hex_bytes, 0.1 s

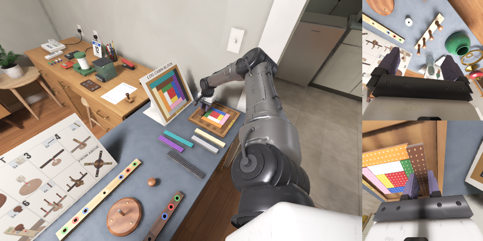R 147 655 718, 0 100 0, -80 0 60, 24. L -322 376 -59, 0 100 0, -19 0 -98, 94. Base. Head -79 47. Camera 711, 0 73 68, 100 0 0

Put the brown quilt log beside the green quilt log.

7FE7FF83A800800800FF5800800800800800800000800800800800800
